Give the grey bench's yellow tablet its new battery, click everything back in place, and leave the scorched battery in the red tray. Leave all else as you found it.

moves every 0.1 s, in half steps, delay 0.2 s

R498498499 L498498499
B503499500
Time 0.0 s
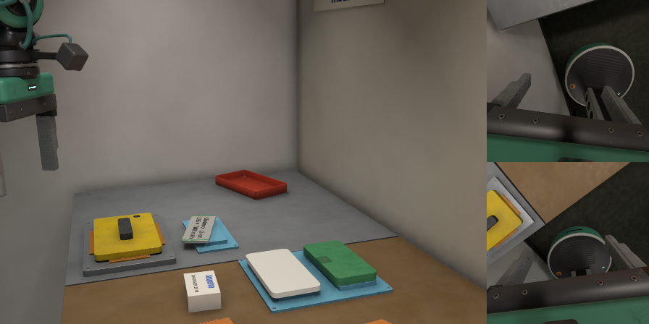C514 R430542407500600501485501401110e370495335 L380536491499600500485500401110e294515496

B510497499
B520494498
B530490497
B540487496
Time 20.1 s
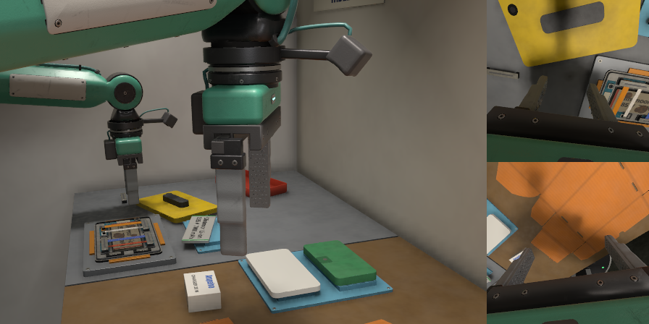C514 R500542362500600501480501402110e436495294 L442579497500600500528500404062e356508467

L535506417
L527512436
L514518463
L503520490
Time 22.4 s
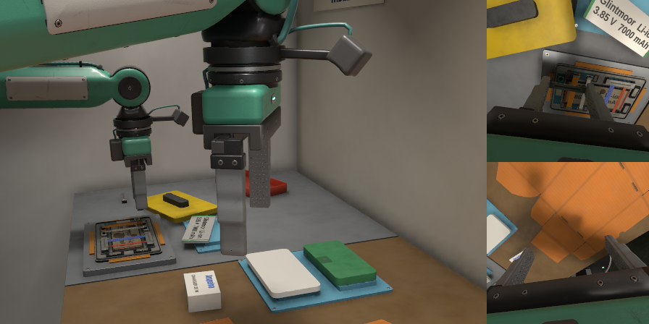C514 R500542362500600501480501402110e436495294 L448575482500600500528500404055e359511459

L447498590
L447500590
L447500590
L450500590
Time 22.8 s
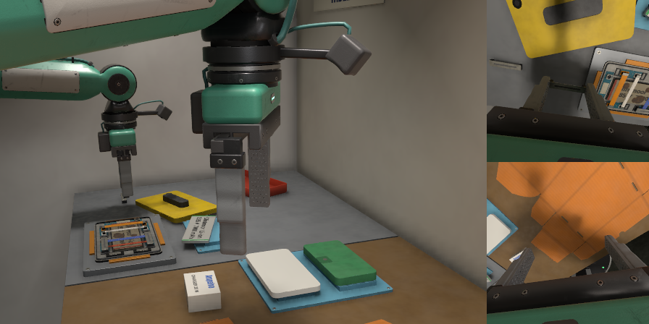C514 R500542362500600501480501402110e436495294 L437575502500600499528499404055e352506468

L449508587
L456522574
L473540547
L489552519
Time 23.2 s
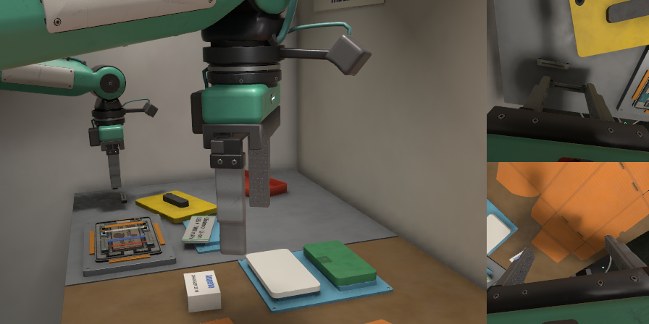C514 R500542362500600501480501402110e436495294 L426577521500600499528499404055e348500476

L496542502
L500524497
L498510496
hold
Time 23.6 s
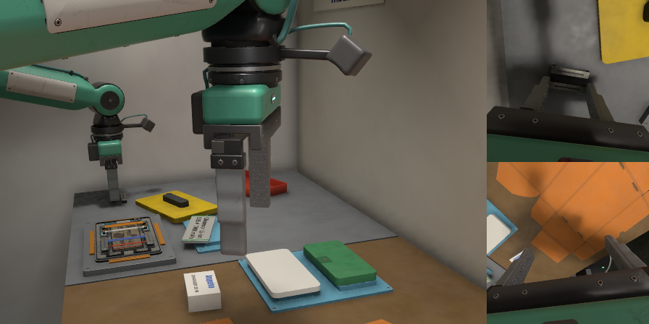C514 R500542362500600501480501402110e436495294 L424586525500600500528500404055e350501478

hold
L498500499500500500510
L498500499500500500507
hold
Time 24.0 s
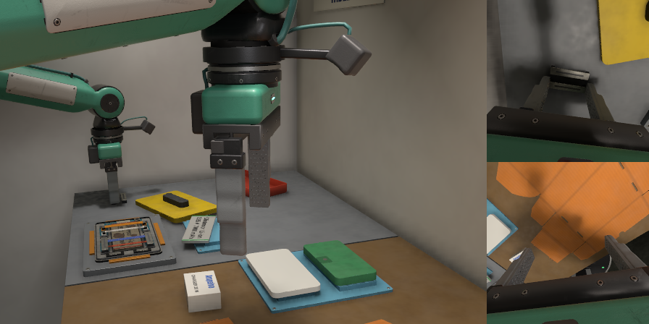C514 R500542362500600501480501402110e436495294 L424587525500600500528500404055e351501478

hold
L498490499
L498478499
L502466484
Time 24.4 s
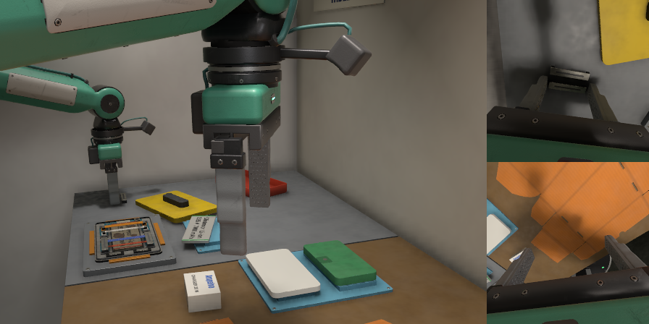C514 R500542362500600501480501402110e436495294 L424587525500600500528500404062e351501478

L506460457
L511468427e485506459
L516484403
L520494394
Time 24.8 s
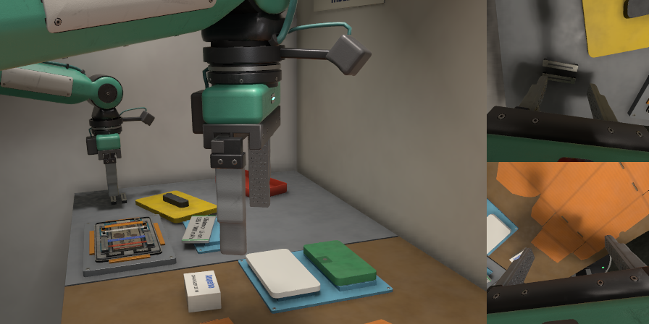C514 R500542362500600501480501402110e436495294 L425580519500600500528500404062e348500476

L522498388
L521500389
L520500391
L521498389
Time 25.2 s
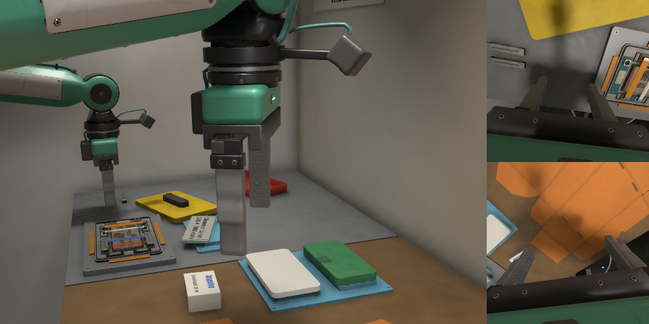C514 R500542362500600501480501402110e436495294 L430579497500600500528500404062e346503464

L521498389
L521498389e510512431
L520498391
L519502398e510506455
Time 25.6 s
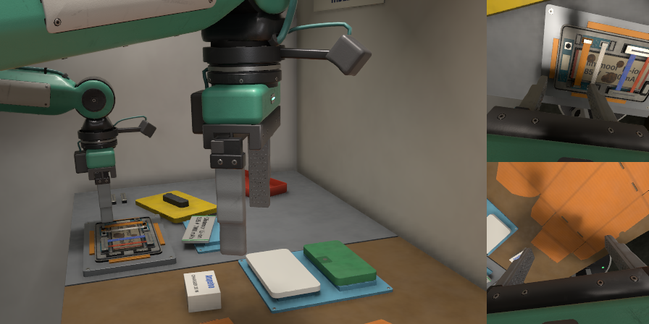C514 R500542362500600501480501402110e436495294 L434579473500600500528500404062e346505451

L517508411e508504486
L510514438e507504497
L504522474
L499520494
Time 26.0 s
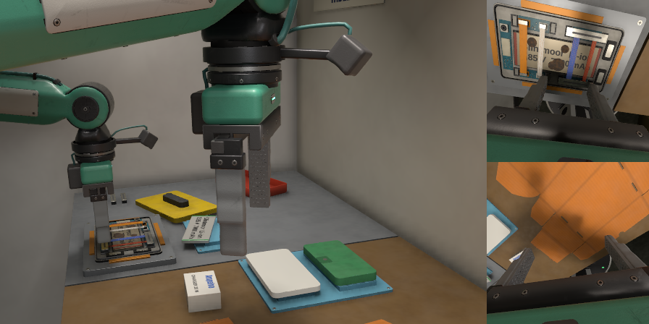C514 R500542362500600501480501402110e436495294 L438580452500600500528501404062e348506441

hold
hold
hold
L500498500500500500478
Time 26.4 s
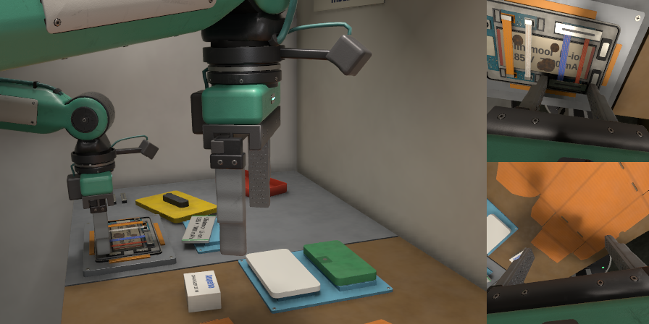C514 R500542362500600501480501402110e436495294 L438584451500600500528500404062e349507441

hold
hold
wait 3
L498490499
L498478499
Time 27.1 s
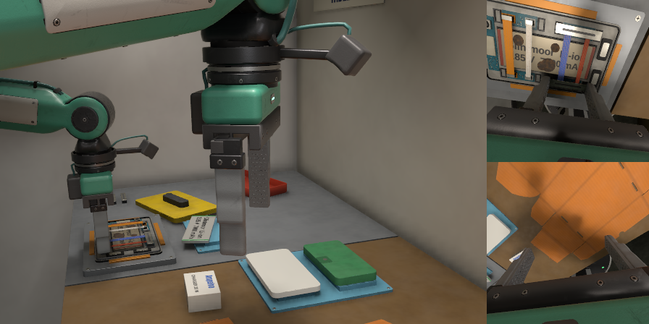C514 R500542362500600501480501402110e436495294 L438583451500600500528500404055e349507441

L498468499
L496468502
L492470519
L485476541
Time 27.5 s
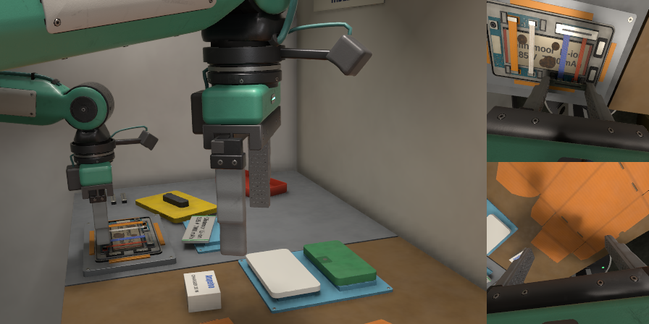C514 R500542362500600501480501402110e436495294 L439579451500600500527500404055e348506441

L477488570
L472496593
L467500604
L467498604
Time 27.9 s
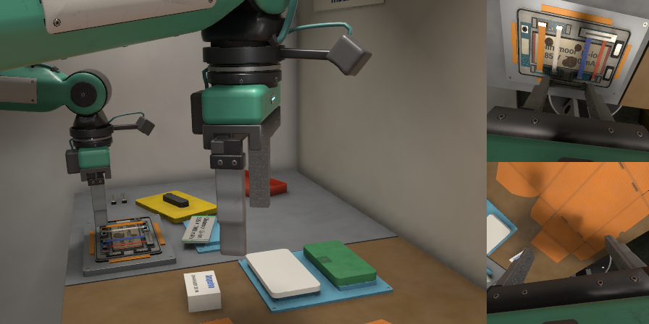C514 R500542362500600501480501402110e436495294 L435575462500600500528500404055e345505446

L467498604
L467500604
L468500603
L468498603
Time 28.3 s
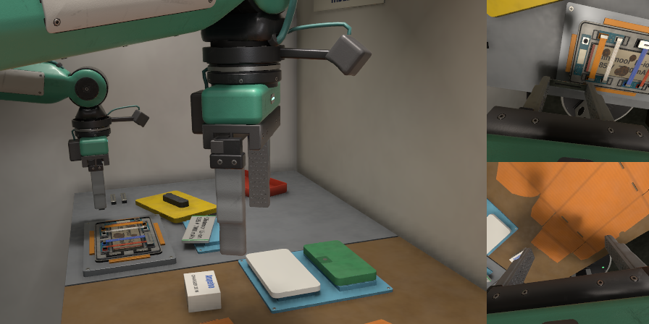C514 R500542362500600501480501402110e436495294 L429575484500600500528500404055e342501459

L467498604
L467500604e499482546
L467506600e504486542
L470516592e508490540
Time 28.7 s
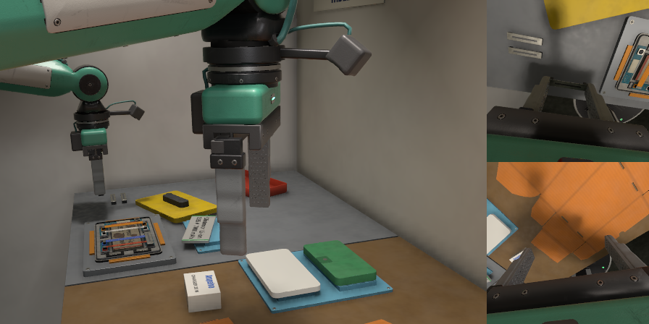C514 R500542362500600501480501402110e436495294 L422575507500600500528500404055e340496471

L481538558
L490554525
L498548503
L498528499
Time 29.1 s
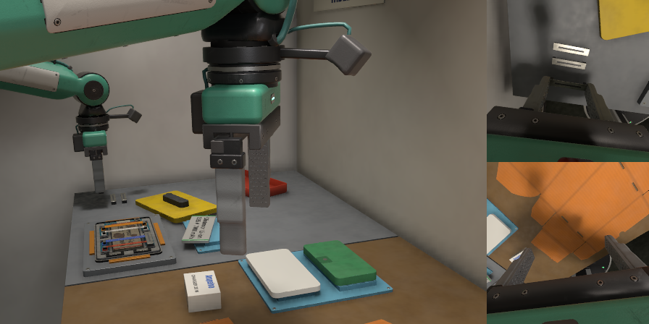C514 R500542362500600501480501402110e436495294 L417581523500600499528499404055e342494479

hold
L498502499
hold
hold
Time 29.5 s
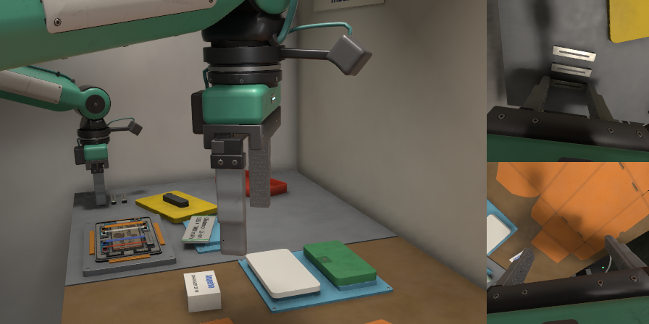C514 R500542362500600501480501402110e436495294 L417587523500600500528500404055e344496479

L498500499500500500510
L500500497500500500507
hold
L498498499
L498492499
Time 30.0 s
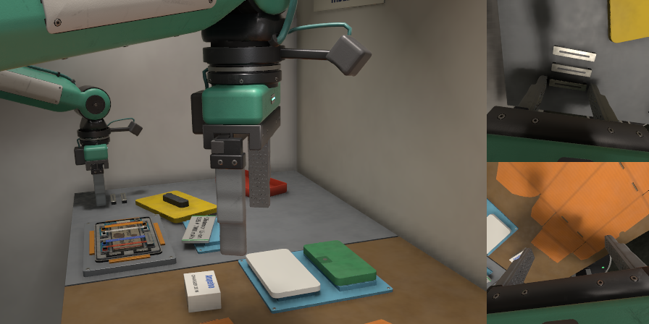C514 R500542362500600501480501402110e436495294 L417587523500600500528500404062e344496479

L498480499
L503468490
L513460472
L528466448
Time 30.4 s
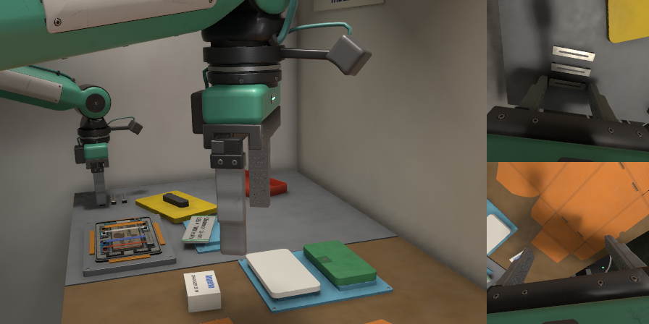C514 R500542362500600501480501402110e436495294 L418585523500600500528500404062e344496479

L541480426
L549494412
L550498410
L549498412e525532459
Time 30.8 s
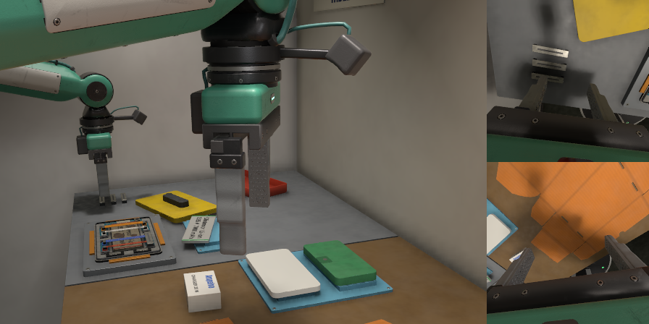C514 R500542362500600501480501402110e436495294 L423579513500600500528500404062e343497476

L552498411
L550498410
L550498410
L550498410
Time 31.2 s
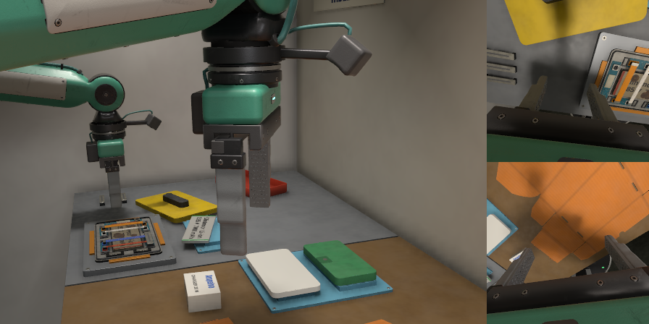C514 R500542362500600501480501402110e436495294 L434579494500600500528500404062e348503467

L550498410
L550498410
L552498411
L546502420
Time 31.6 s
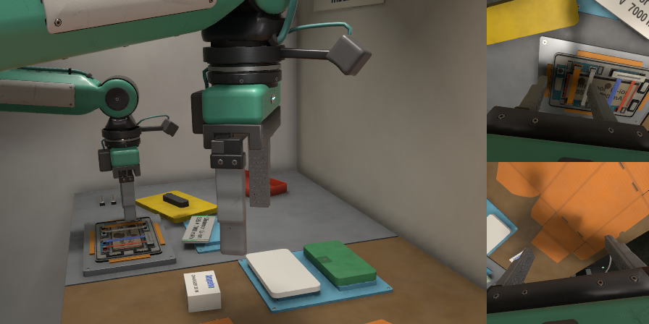C514 R500542362500600501480501402110e436495294 L445579475500600500528500404062e355509459

L535510434
L522516456
L511520481
L501516496
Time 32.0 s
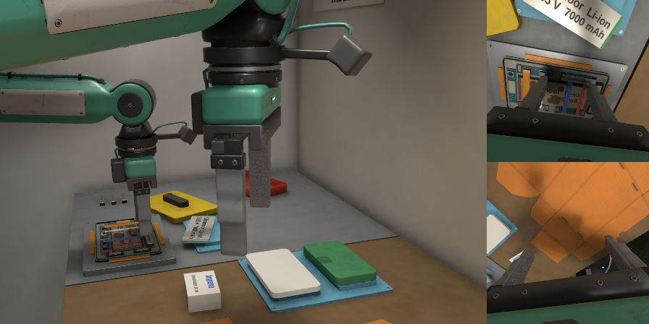C514 R500542362500600501480501402110e436495294 L455580458499600500528500404062e363514451

L497508500
hold
hold
L498498499500500500478
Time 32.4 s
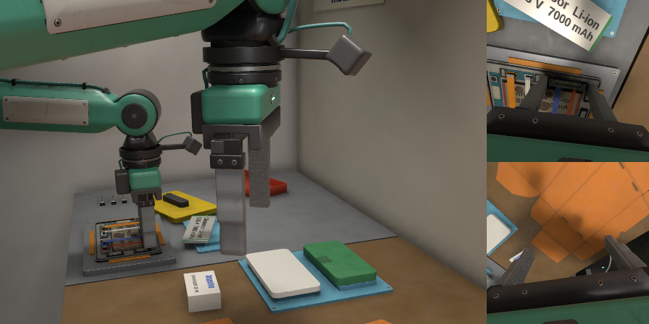C514 R500542362500600501480501402110e436495294 L456584456500600500528500404062e365515449

hold
hold
hold
hold
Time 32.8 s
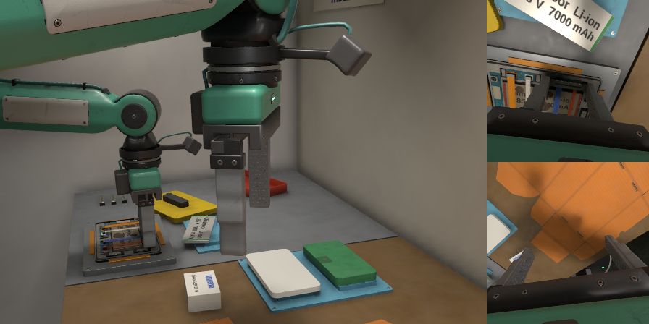C514 R500542362500600501480501402110e436495294 L456584456499600500528500404055e365515449

hold
L498488499
L498478499
L498470499
L496470502
L491470513
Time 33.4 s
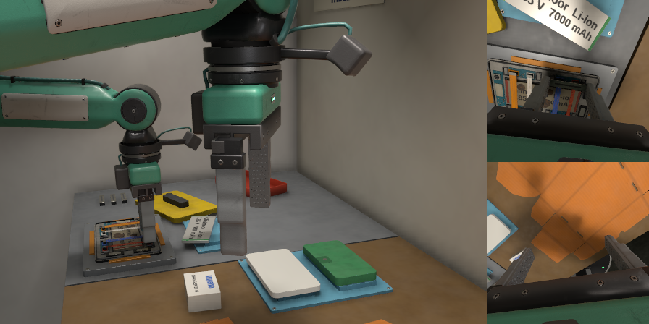C514 R500542362500600501480501402110e436495294 L456581456500600500527500404055e365515449

L480476528
L464486550
L448494571
L440498583
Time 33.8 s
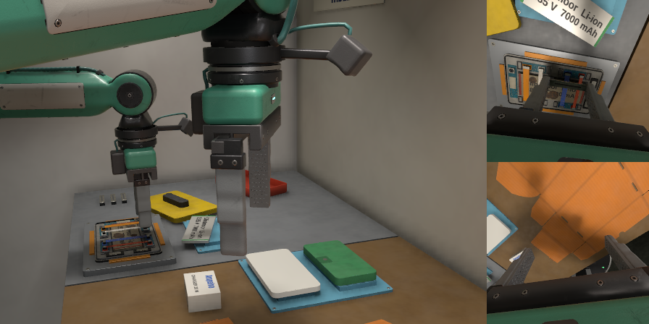C514 R500542362500600501480501402110e436495294 L454575460500600500528500404055e362514451

L440498583
L440498583
L439500584e459470530
L440500583
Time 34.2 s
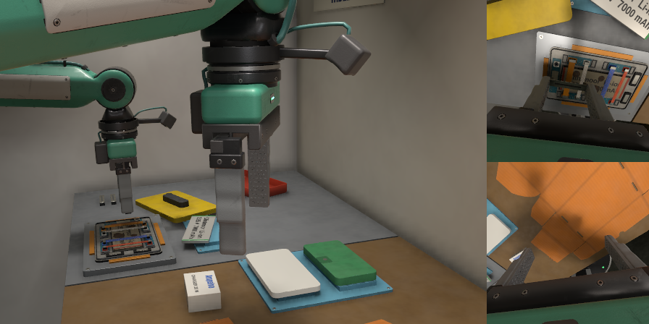C514 R500542362500600501480501402110e436495294 L442575477500600500528500404055e353508459

L439498584
L439498584
L442500584501500498500
L441500581
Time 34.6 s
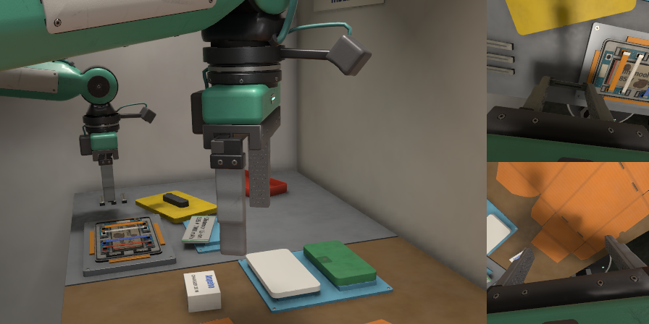C514 R500542362500600501480501402110e436495294 L429575496500600500528500404055e344501466

L441500581
L444510578
L450524570
L470540542
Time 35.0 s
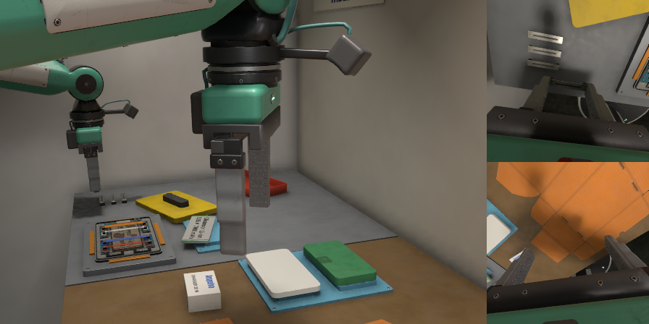C514 R500542362500600501480501402110e436495294 L417576514500600500528500404055e338494473

L487550515
L497542500
L500524497
hold
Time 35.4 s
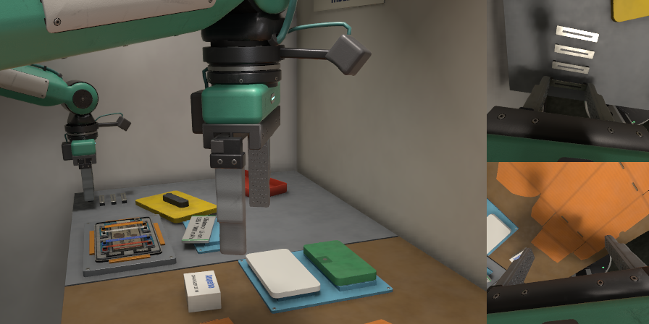C514 R500542362500600501480501402110e436495294 L412585522500600500528500404055e339493477

hold
L497500500
hold
L498500499500500500510
L498500499500500500507
hold
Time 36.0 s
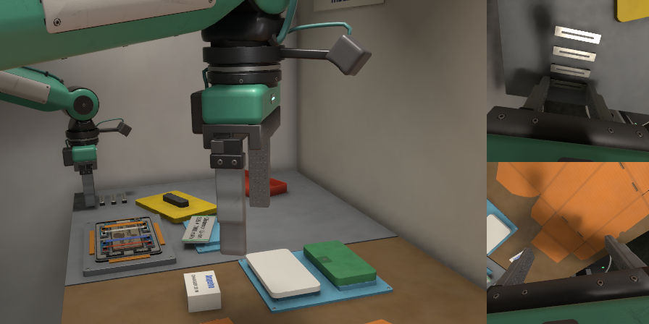C514 R500542362500600501480501402110e436495294 L412587522500600500528500404055e340494477

hold
L498496499
L498486499
L499474494
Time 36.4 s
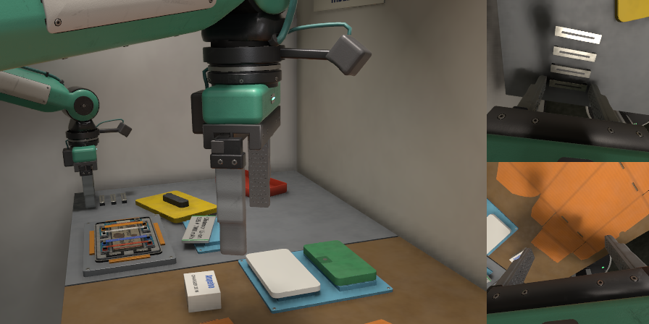C514 R500542362500600501480501402110e436495294 L412587522500600500528500404065e340494477

L507464480500500500496e491498489
L518460461500500500487
L534472436
L544488418500500500491
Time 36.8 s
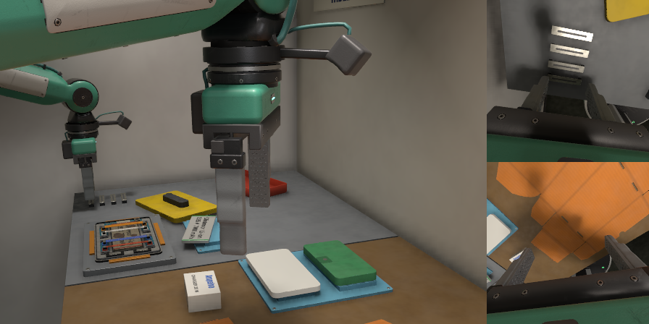C514 R500542362500600501480501402110e436495294 L413582519500600500528500404049e339493476

L549498412
L549498412500500500491
L547498411
L548498409498500499491
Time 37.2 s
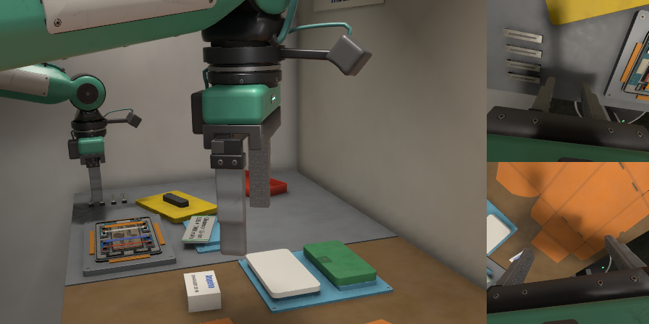C514 R500542362500600501480501402110e436495294 L423579502500600500528500404031e340497469

L548498409
L546500412500500500495
L540506425
L530512445
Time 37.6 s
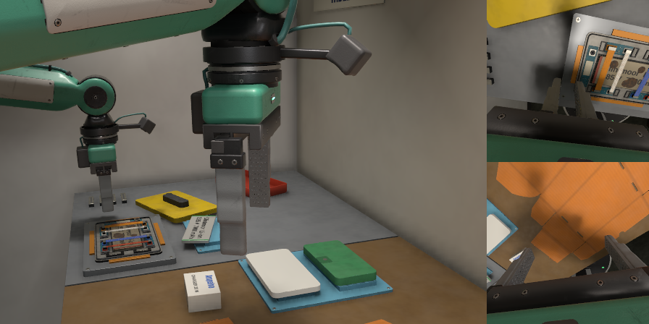C514 R500542362500600501480501402110e436495294 L433579483500600500528500404017e345503461

L515518469
L503520490
L497512500
hold
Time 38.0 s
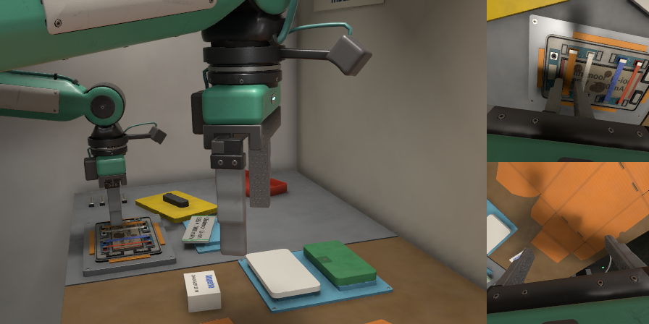C514 R500542362500600501480501402110e436495294 L439582473500600500528500404017e350507455

hold
L498500499500500500489
hold
hold
L498498499
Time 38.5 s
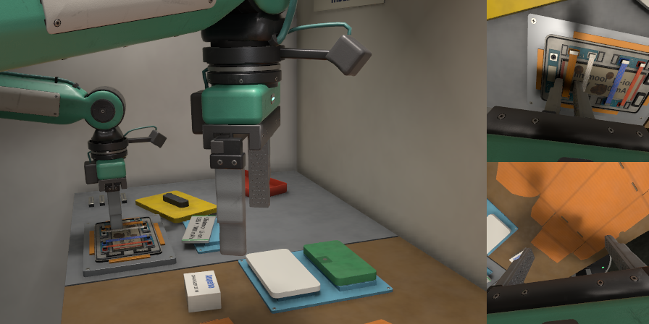C514 R500542362500600501480501402110e436495294 L439583473500600500528500404015e350507455

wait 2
L498498499498500499504
L498494499
L498488499
L498480499
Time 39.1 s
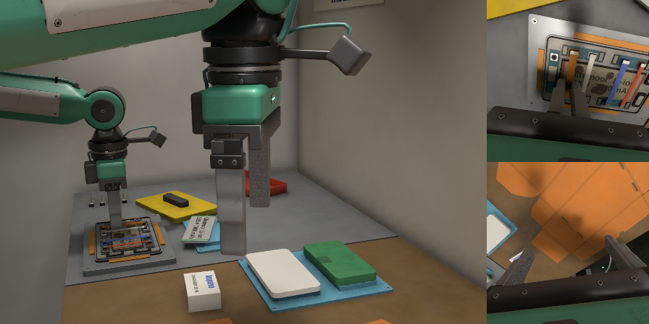C514 R500542362500600501480501402110e436495294 L439583473500600500528500404010e350507455

L498476499e497500493
L493478507
L486478519
L474482543
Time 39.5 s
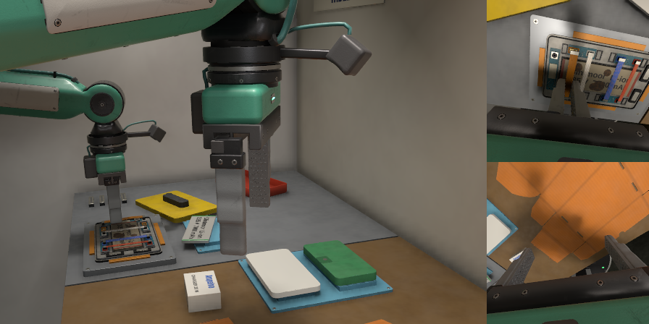C514 R500542362500600501480501402110e436495294 L439580473500600499528499404010e349507455

L461492568
L454506578
L456522572
L469532549
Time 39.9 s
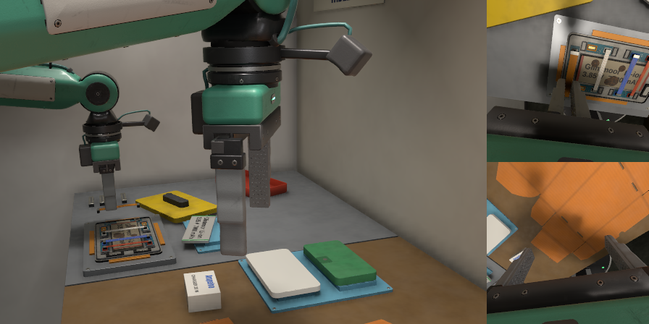C514 R500542362500600501480501402110e436495294 L434577482500600499528499404010e346504459

L486536522
L496532505
L498524499
L497514498
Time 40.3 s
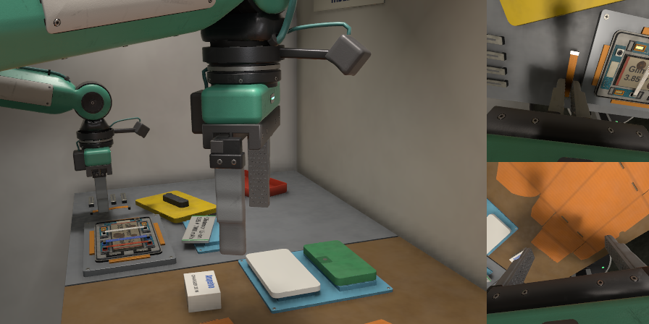C514 R500542362500600501480501402110e436495294 L427583493500600499528499404010e344501464

hold
hold
L498502499500500500510
L498502499500500500507
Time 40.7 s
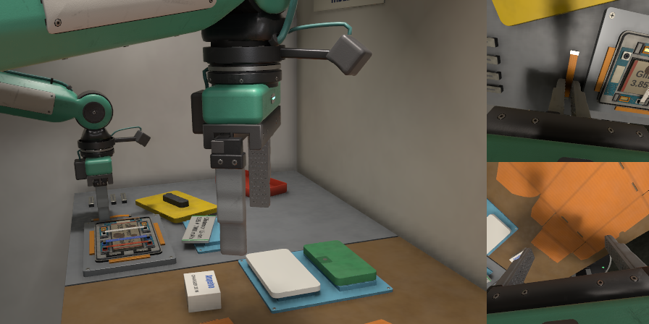C514 R500542362500600501480501402110e436495294 L427587493500600500528500404010e345502463

hold
hold
hold
hold
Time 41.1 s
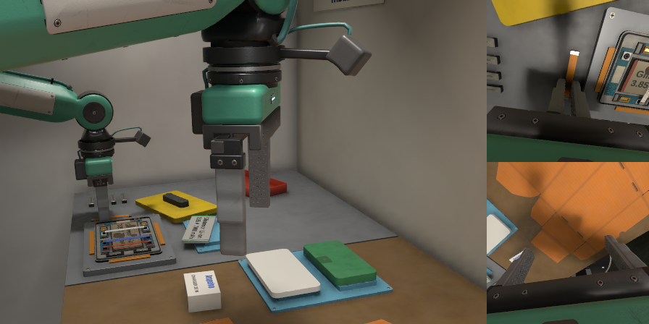C514 R500542362500600501480501402110e436495294 L427587493500600500527500404010e345502464

L498496499
L498486499
L500476497
L506462485
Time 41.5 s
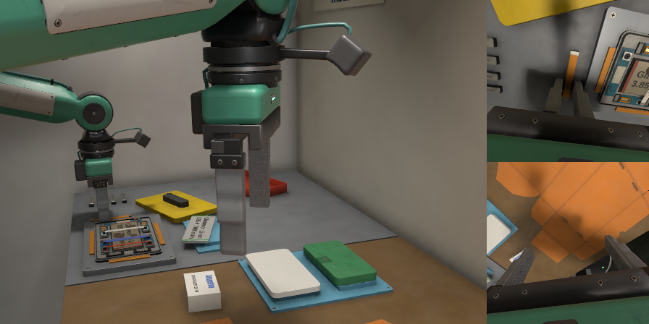C514 R500542362500600501480501402110e436495294 L427587493500600500528500404017e345502463

L511456468
L522470442
L533488420
L538498409
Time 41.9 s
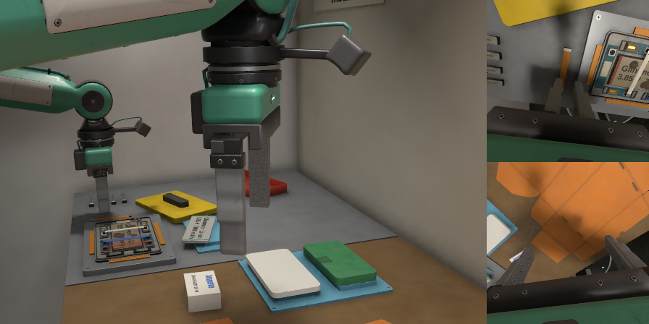C514 R500542362500600501480501402110e436495294 L429580490500600500528500404017e343501463

L540498410
L539498412e529522447
L537500415
L530506428
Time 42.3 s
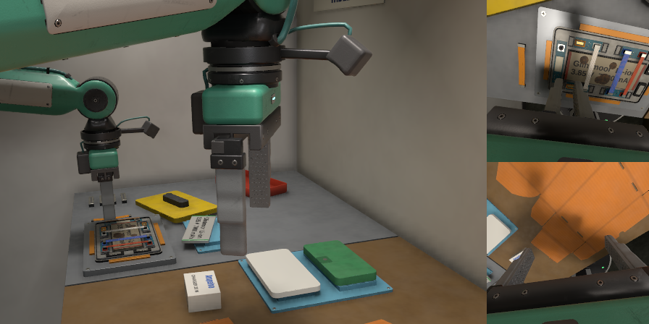C514 R500542362500600501480501402110e436495294 L437579472500600500527500404017e347506454

L519514450
L510520473
L503518492
L497512500
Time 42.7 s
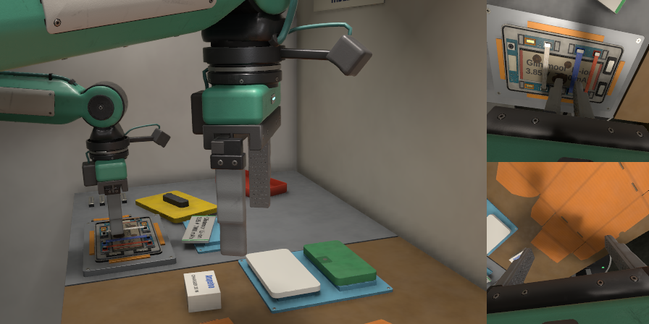C514 R500542362500600501480501402110e436495294 L443581456500600500527500404017e353509445

L497504500
hold
L498500499500500500483
hold
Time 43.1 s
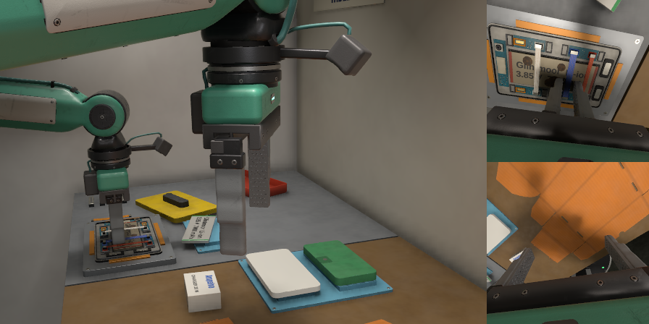C514 R500542362500600501480501402110e436495294 L444583455500600500527500404017e353510444

hold
L498498499
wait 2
L498492499
L498484499
